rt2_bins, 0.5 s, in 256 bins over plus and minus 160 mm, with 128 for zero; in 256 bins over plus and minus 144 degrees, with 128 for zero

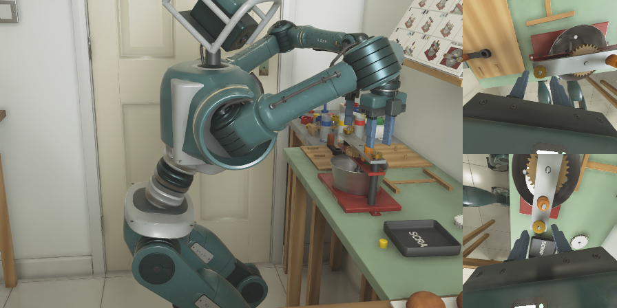R 426 -117 184, 0 1 -100, 94 34 0, 45. L 431 93 184, 0 0 -100, -41 -91 0, 43. Base. Camera -144 -1285 579, 16 93 -33, 99 -17 1

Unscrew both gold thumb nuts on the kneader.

0 126 128 110 128 128 128 167 128 128 112 128 128 128 167 128 128 128
